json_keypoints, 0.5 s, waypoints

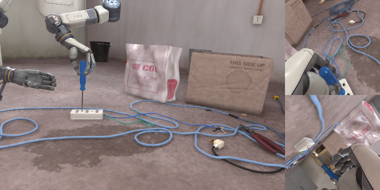R 391 -25 122, 74 67 3, -64 72 -28, 50, tips 15 14 124, 21 79 125, 4 79 125, -12 80 122, -27 82 109. L 433 123 192, 29 5 -96, -11 -99 -8, 10, tips 15 -34 123, 21 -58 126, 3 -61 124, -13 -52 122, -28 -55 109. Camera 1246 157 329, -93 25 -26, 24 97 7
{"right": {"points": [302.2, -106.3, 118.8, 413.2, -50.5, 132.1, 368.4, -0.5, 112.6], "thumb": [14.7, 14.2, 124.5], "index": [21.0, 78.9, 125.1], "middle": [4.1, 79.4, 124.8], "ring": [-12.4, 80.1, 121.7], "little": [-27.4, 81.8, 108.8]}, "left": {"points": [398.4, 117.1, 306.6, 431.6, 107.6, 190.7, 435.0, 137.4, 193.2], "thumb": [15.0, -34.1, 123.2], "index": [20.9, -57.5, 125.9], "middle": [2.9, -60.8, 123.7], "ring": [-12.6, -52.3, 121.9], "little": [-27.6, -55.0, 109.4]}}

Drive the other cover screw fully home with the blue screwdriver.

{"right": {"points": [302.1, -106.5, 118.6, 413.2, -50.7, 131.9, 368.4, -0.7, 112.5], "thumb": [14.8, 14.0, 124.7], "index": [21.0, 79.1, 125.1], "middle": [4.1, 79.6, 124.8], "ring": [-12.4, 79.9, 121.7]}, "left": {"points": [412.8, 147.4, 304.0, 424.1, 115.6, 188.4, 443.0, 123.5, 189.9], "thumb": [15.5, -63.1, 110.3], "index": [19.9, -43.1, 120.1], "middle": [4.7, -44.3, 115.3], "ring": [-12.6, -52.0, 121.9], "little": [-27.9, -55.8, 109.4]}}
